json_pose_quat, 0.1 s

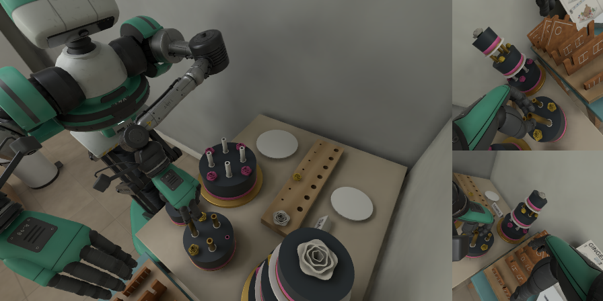R 519 -294 314, 1 0 -100, 91 41 1, 96, tips 15 -12 123, 21 106 124, 4 106 125, -13 107 122, -28 104 102. L 508 -122 187, 0 1 -100, -100 -1 0, 14, tips 15 -31 124, 24 -57 126, 6 -61 125, -10 -43 56, -22 -42 51. Base. Camera 796 -237 678, -49 50 -71, 78 62 -11
{"right": {"position": [0.519, -0.294, 0.314], "rotation": [0.004, 0.541, 0.841, 0.001], "gripper": 0.096, "thumb": [0.015, -0.012, 0.123], "index": [0.021, 0.106, 0.124], "middle": [0.004, 0.106, 0.125], "ring": [-0.013, 0.107, 0.122], "little": [-0.028, 0.104, 0.102]}, "left": {"position": [0.508, -0.122, 0.187], "rotation": [0.002, -0.711, 0.703, 0.004], "gripper": 0.014, "thumb": [0.015, -0.031, 0.124], "index": [0.024, -0.057, 0.126], "middle": [0.006, -0.061, 0.125], "ring": [-0.010, -0.043, 0.056], "little": [-0.022, -0.042, 0.051]}, "base": [0.000, 0.000, 0.000]}

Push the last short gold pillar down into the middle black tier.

{"left": {"position": [0.515, -0.121, 0.200], "rotation": [0.001, -0.714, 0.700, 0.005], "gripper": 0.025, "thumb": [0.015, -0.026, 0.124], "index": [0.024, -0.067, 0.126], "middle": [0.006, -0.066, 0.125], "ring": [-0.010, -0.041, 0.061], "little": [-0.022, -0.041, 0.054]}}
